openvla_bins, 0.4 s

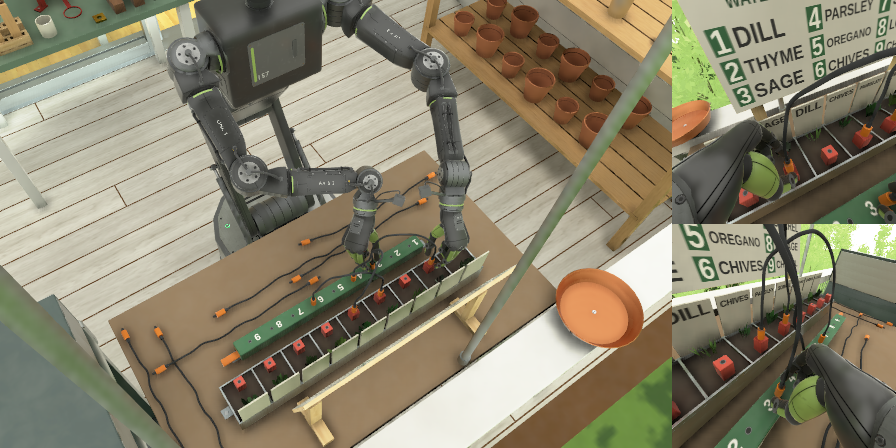R 94 101 1519, 33 71 63, -58 68 -45, 13, tips 15 27 124, 15 68 126, 7 43 70, -10 40 62, -22 40 55. L 248 86 1479, -40 66 64, -50 -74 45, 13, tips 15 -27 124, 15 -68 126, 6 -43 70, -10 -40 61, -22 -39 56. Base. Camera 2206, 3 -53 -85

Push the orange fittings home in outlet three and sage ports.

128 127 128 130 127 129 33 128 128 128 128 128 128 128 129 130 128 128 129 128 128 130 128 128 128 129 130 127 32 128 128 128 128 129 128 128 128 129 128 128 130 128 128 129 128 128 128
